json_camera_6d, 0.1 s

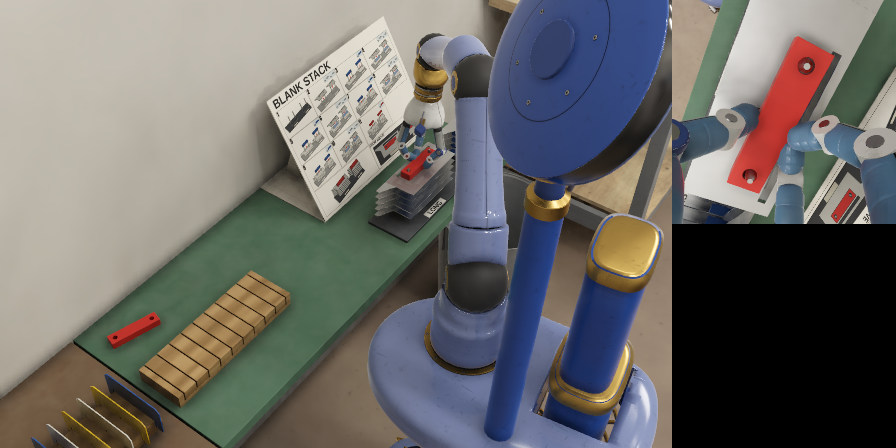R 178 -144 1951, -9 82 57, -75 -43 51, 14, tips 0 -26 146, 6 8 141, -4 8 144. Base. Camera 1379, -1 -72 -70
{"arm": {"position": [0.178, -0.144, 1.951], "rotation": [-0.659, 0.378, -0.650, -0.747, -0.431, 0.506], "gripper": 0.014, "thumb": [0.000, -0.026, 0.146], "index": [0.006, 0.008, 0.141], "middle": [-0.004, 0.008, 0.144]}, "base": [0.000, 0.000, 0.000]}

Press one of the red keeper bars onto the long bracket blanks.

{"arm": {"position": [0.177, -0.147, 1.947], "rotation": [-0.658, 0.379, -0.650, -0.747, -0.432, 0.505], "gripper": 0.015, "thumb": [0.000, 0.004, 0.130], "index": [-0.014, -0.008, 0.123], "middle": [0.023, -0.013, 0.117]}, "base": [0.000, 0.000, 0.000]}
